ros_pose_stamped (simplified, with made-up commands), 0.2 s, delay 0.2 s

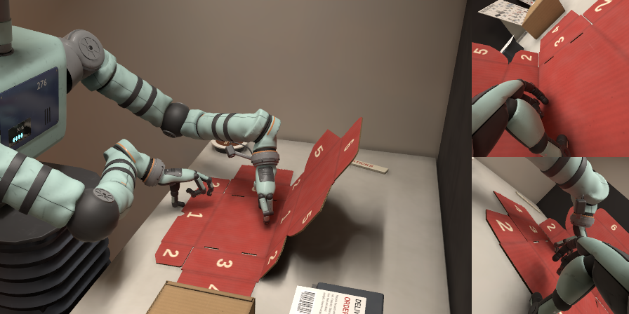R 380 184 816, 37 16 -92, 85 35 40, 39, tips 14 4 95, 13 73 95, 5 37 62. L 542 182 805, 2 -1 -100, -41 91 -1, 36, tips 12 -6 94, 13 -73 95, 5 -36 62. Base. Camera 783 -838 1467, -26 86 -44, 96 29 0
right_pose: {position: {x: 0.3797, y: 0.1841, z: 0.8162}, orientation: {x: 0.546, y: 0.813, z: 0.171, w: 0.110}}
right_gripper: {position: 0.0385}
right_thumb: {thumb_x: 0.0137, thumb_y: 0.0037, thumb_z: 0.0947}
right_index: {index_x: 0.0128, index_y: 0.0731, index_z: 0.0954}
right_middle: {middle_x: 0.0050, middle_y: 0.0365, middle_z: 0.0622}
left_pose: {position: {x: 0.5423, y: 0.1817, z: 0.8051}, orientation: {x: -0.208, y: 0.978, z: -0.005, w: 0.008}}
left_gripper: {position: 0.0360}
left_thumb: {thumb_x: 0.0119, thumb_y: -0.0059, thumb_z: 0.0942}
left_index: {index_x: 0.0131, index_y: -0.0728, index_z: 0.0953}
left_middle: {middle_x: 0.0053, middle_y: -0.0363, middle_z: 0.0625}
base: {forward: 0.0000, left: 0.0000, turn_left: 0.000}

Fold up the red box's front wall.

right_pose: {position: {x: 0.3854, y: 0.1839, z: 0.8227}, orientation: {x: 0.539, y: 0.804, z: 0.211, w: 0.139}}
right_gripper: {position: 0.0251}
right_thumb: {thumb_x: 0.0108, thumb_y: 0.0074, thumb_z: 0.0959}
right_index: {index_x: 0.0127, index_y: 0.0728, index_z: 0.0951}
right_middle: {middle_x: 0.0050, middle_y: 0.0365, middle_z: 0.0615}
left_pose: {position: {x: 0.5430, y: 0.1821, z: 0.7935}, orientation: {x: -0.208, y: 0.978, z: -0.014, w: 0.003}}
left_gripper: {position: 0.0350}
left_thumb: {thumb_x: 0.0151, thumb_y: -0.0076, thumb_z: 0.0972}
left_index: {index_x: 0.0126, index_y: -0.0724, index_z: 0.0956}
left_middle: {middle_x: 0.0053, middle_y: -0.0364, middle_z: 0.0628}
base: {forward: 0.0002, left: 0.0000, turn_left: 0.000}
